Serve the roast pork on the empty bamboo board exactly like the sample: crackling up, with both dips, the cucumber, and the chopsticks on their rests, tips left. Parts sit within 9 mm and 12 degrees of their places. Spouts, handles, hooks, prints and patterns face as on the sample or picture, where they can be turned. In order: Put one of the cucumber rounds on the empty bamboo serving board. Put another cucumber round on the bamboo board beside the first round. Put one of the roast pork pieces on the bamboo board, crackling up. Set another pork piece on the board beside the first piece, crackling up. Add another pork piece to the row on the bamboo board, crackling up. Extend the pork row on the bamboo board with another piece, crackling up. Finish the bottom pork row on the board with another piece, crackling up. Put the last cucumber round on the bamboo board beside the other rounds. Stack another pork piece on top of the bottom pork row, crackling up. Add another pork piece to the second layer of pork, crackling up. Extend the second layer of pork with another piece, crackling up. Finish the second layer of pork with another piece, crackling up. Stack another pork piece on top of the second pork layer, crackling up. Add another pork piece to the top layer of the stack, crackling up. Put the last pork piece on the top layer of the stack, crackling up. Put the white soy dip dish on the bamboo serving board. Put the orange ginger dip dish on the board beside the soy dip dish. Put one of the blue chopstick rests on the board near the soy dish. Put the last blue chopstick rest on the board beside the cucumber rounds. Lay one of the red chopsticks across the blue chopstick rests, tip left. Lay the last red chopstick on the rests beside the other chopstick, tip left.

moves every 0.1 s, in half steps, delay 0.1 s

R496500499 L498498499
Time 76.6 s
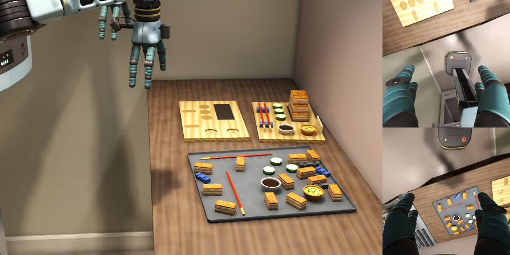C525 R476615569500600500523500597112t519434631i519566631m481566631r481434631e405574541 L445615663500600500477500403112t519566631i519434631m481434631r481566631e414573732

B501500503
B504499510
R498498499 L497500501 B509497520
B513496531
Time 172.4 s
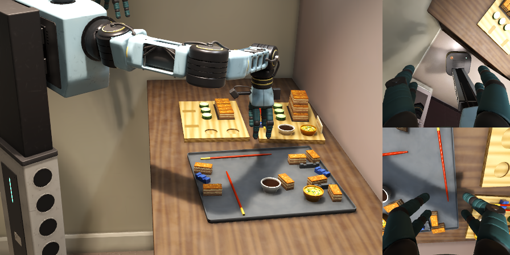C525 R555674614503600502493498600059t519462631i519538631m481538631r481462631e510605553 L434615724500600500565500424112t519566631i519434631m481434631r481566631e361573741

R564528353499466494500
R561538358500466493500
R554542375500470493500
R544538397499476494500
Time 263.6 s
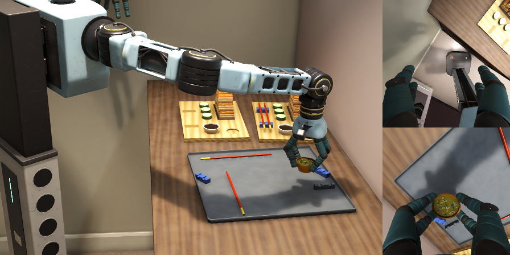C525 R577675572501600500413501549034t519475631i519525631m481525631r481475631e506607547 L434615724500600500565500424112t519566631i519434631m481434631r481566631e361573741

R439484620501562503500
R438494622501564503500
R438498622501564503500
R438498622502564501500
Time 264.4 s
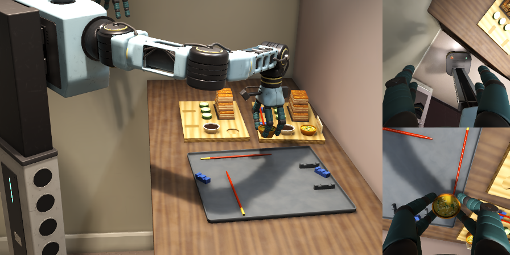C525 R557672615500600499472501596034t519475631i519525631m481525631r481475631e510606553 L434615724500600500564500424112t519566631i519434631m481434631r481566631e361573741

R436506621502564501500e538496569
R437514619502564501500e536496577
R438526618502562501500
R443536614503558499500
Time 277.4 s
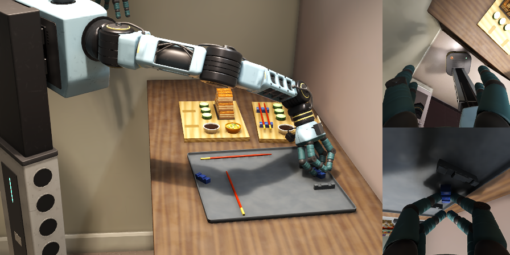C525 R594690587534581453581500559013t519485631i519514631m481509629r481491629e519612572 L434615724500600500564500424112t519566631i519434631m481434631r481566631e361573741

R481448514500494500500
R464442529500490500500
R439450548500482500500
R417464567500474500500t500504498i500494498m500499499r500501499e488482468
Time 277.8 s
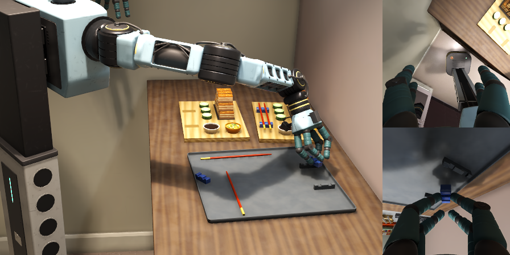C525 R590681591537581455578500563013t519485631i519514631m481511630r481489630e518609568 L434615724500600500565500424112t519566631i519434631m481434631r481566631e361573741

R402480582500468500500i500493497m500497499r500503499e491484474
R391490591500466500500t500505498i500491497
R386496595499464502500t500505498m500496498r500504498
R385498597499464502500t500506498i500490496
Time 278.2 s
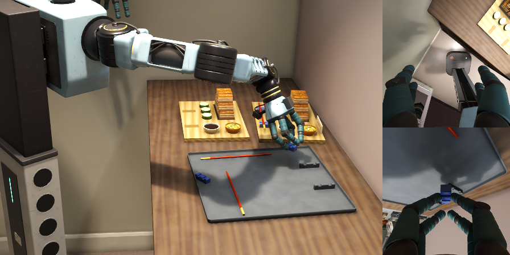C525 R573678605545581463564499577013t519485631i519514631m481509629r481491629e516606562 L434615724500600500565500424112t519566631i519434631m481434631r481566631e361573741

R386500595500464500500
R386502595500464500500
R386502595499464502500e522498550
R385500597501462503500e523496563
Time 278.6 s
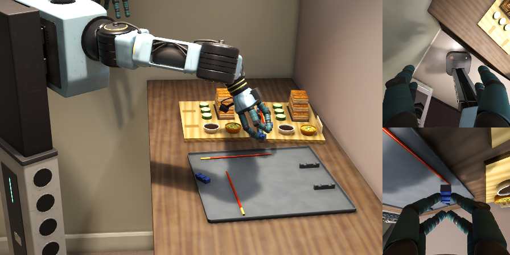C525 R554678623553580473546500589012t519485630i519514631m481507628r481493628e517607565 L434615724500600500564500424112t519566631i519434631m481434631r481566631e361573741

R385500597501462503500
R386500595502462501500
R386502595500464500500
R387502593500464500500e515506604
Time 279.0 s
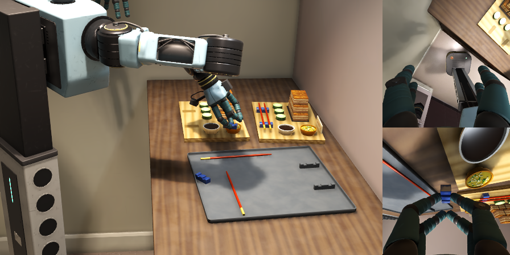C525 R534678640558581486524500597012t519485630i519514631m481507628r481493628e521607577 L434615725500600500564500424112t519566631i519434631m481434631r481566631e361573741

R389504592499464502500e508508611
R394506588501464503500e499510605
R410510574501470503500e493516594
R427514559502476501500e492516574
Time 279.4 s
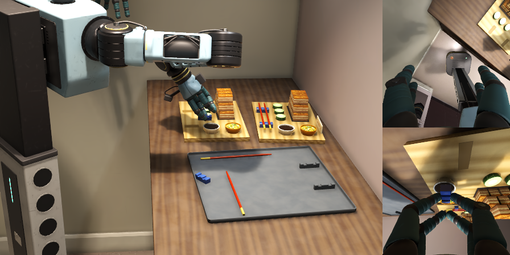C525 R515678657559581498503501600012t519485630i519514631m481507628r481493628e523609596 L434615725500600500564500424112t519566631i519434631m481434631r481566631e361573741

R453512538502484501500e491514549
R472508520t500505498i500492497m500500501r500500501e494508527
Rt500504499i500493498m500501501r500499501e499502509
R496502499500498500500t500502500i500496499m500504502r500496502
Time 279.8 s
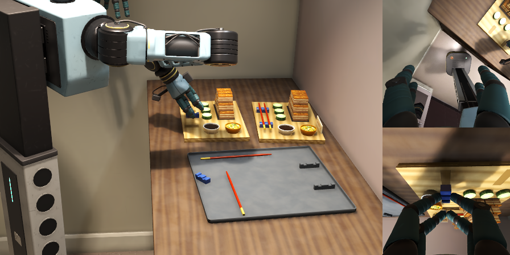C525 R507680664559581504494500600012t519485630i519514631m481508628r481493628e521611606 L434615725500600500564500424112t519566631i519434631m481434631r481566631e360573741

hold
Rt500503499
hold
hold
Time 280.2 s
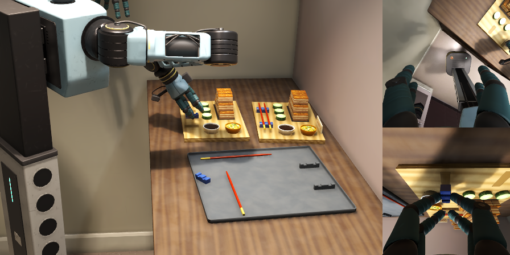C525 R507681664559581504493500600013t519485631i519514631m481511630r481489630e521611607 L434615725500600500565500424112t519566631i519434631m481434631r481566631e360573741

R499510497
R499522497
R499532497
R498534496
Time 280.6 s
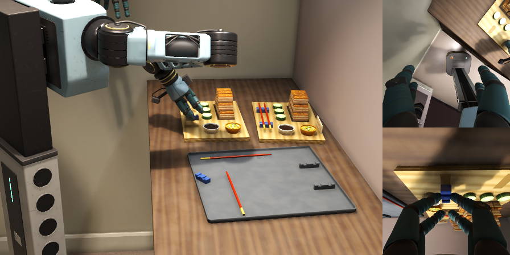C525 R507683664559581504493500600013t519485631i519515631m481511630r481489630e521612607 L434615725500600500564500424112t519566631i519434631m481434631r481566631e360573741

R498528496
R499518497t500502500i500496499
Rt500501500i500499500
Rt500499500i500501500m500501500r500499500
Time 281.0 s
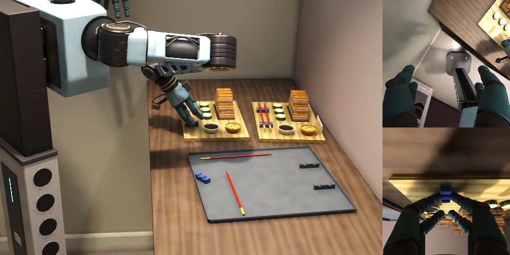C525 R507688664559581504493501600014t519485631i519515631m481511630r481489630e520615608 L434615725500600500564500424112t519566631i519434631m481434631r481566631e360573741

Rt500497500i500503500m500504500r500496500
Rt500495499i500505499m500506500r500494500
Rt500494500i500506500m500508501r500492501
Rt500497500i500505500r500493501
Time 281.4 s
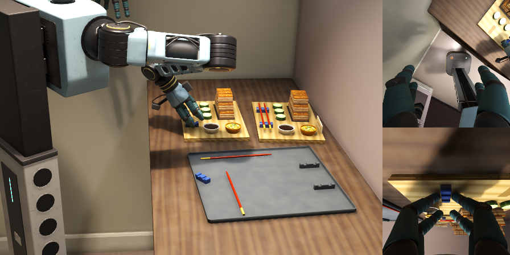C525 R507688664559581504493500600021t519481631i519518631m481515630r481485630e520615608 L434615725500600500565500424112t519566631i519434631m481434631r481566631e360573741

Rm500505501r500495501
Ri500501500
Rr500498500
hold
Rr500499500
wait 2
R499496497
R499490497
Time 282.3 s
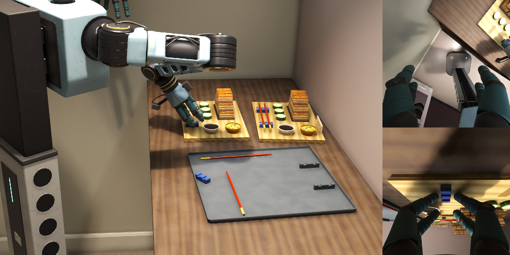C525 R507688664559581504493500600027t519479631i519522631m481521631r481479631e520615608 L434615725500600500564500424112t519566631i519434631m481434631r481566631e361573741

R501478496
R506466492502498501500t500494500i500506499m500507500r500494500
R523456477503494502500t500486500i500513499m500514500r500486500
R546454456504490505500i500513500e513458408
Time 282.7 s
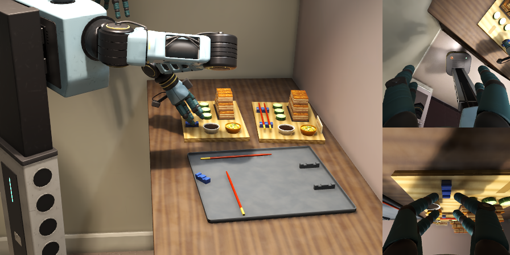C525 R507685663559581504492500600028t519478631i519522631m481522631r481478631e521613606 L434615725500600500565500424112t519566631i519434631m481434631r481566631e360573741

R572464428504484508500i500509500r500491500e507458353
R589478403507478512500e484468300
R586490385508472513500e450486272
R575494377510470514500
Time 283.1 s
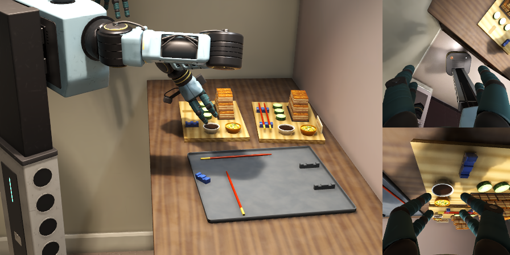C525 R518678653554583512483497599053t519465631i519534631m481534631r481466631e522606582 L434615725500600500564500424112t519566631i519434631m481434631r481566631e360573741

R554498375510468514500
R535498375510470514500
R513498376510470514500
R491498376507470514500
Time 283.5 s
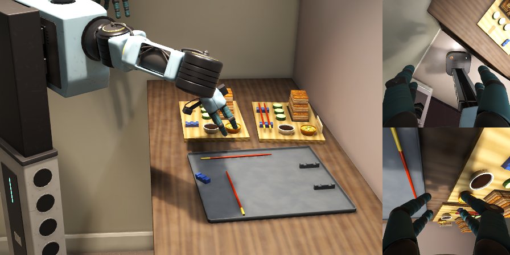C525 R529678631542587527465488593053t519465631i519535631m481535631r481466631e502609543 L434615724500600500565500424112t519566631i519434631m481434631r481566631e360573741

R468500378506470516500e326510418
R446500380506470516500e327494442
R423502384506470516500e331478465
R407506390504470515500e346454482
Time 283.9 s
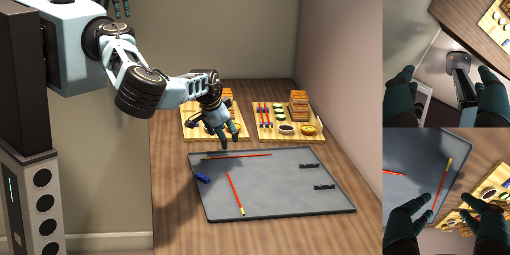C525 R525678610527589538450479584053t519465631i519535631m481535631r481466631e470611526 L434615724500600500565500424112t519566631i519434631m481434631r481566631e361573741

R406510404503474514500e380428500
R414512423503480514500e420420509
R441512448501486510500e456438509
R464508471500492507500e483460508
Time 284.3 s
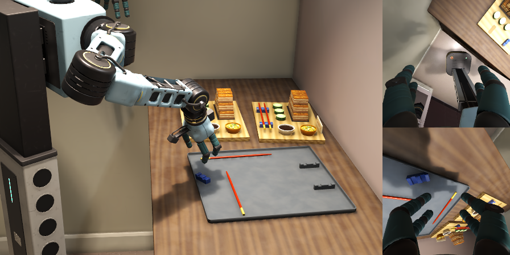C525 R509679593513589544440472575053t519465631i519535631m481535631r481466631e446601525 L434615724500600500565500424112t519566631i519434631m481434631r481566631e361573741

R483506486
hold
hold
hold
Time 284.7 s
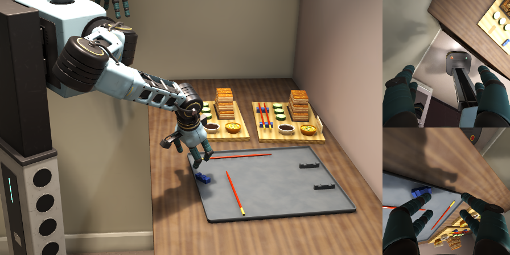C525 R504680589509589545438470572053t519465631i519535631m481535631r481466631e443596526 L434615724500600500564500424112t519566631i519434631m481434631r481566631e361573741

hold
hold
R499506502e514492500
R498512503498500499500e522486500
R497522505e532484499
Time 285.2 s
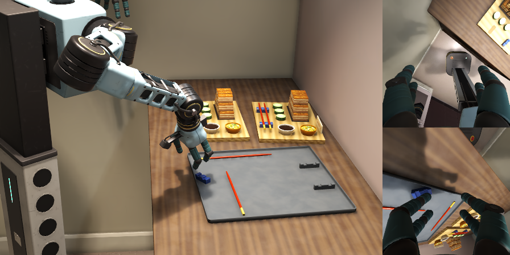C525 R504681589509589544438470573053t519465631i519535631m481535631r481466631e444595526 L434615724500600500564500424112t519566631i519434631m481434631r481566631e361573741

R495526504498500499500e532486499
R496526502e532488499
R497522501e529488500
R497514501e525488502
